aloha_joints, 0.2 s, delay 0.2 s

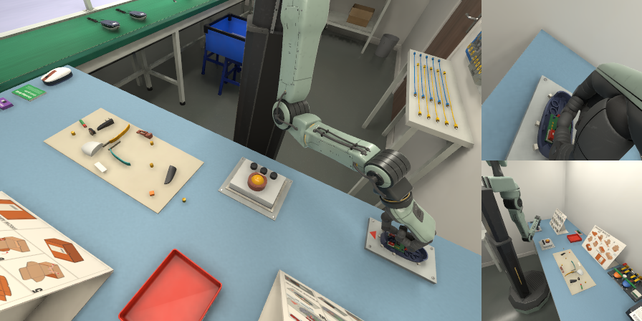R joints -30 7 105 20 -72 -26, 500 349 43, 5 11 -99, 53 84 12, 0, tips 23 47 128, 25 62 131, 8 53 87, -14 48 78. Torso joints 650. Base. Camera 766 -152 621, -64 6 -76, -4 99 11
[-0.530, 0.117, 1.833, 0.350, -1.265, -0.457, 0.00, 0.023, 0.047, 0.128, 0.025, 0.062, 0.131, 0.008, 0.053, 0.087, -0.014, 0.048, 0.078, 0.650, 0.000, 0.000, 0.000]

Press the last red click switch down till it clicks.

[-0.544, 0.103, 1.811, 0.331, -1.221, -0.436, 0.00, 0.023, 0.049, 0.127, 0.026, 0.060, 0.129, 0.008, 0.053, 0.083, -0.014, 0.049, 0.074, 0.650, 0.000, 0.000, 0.000]
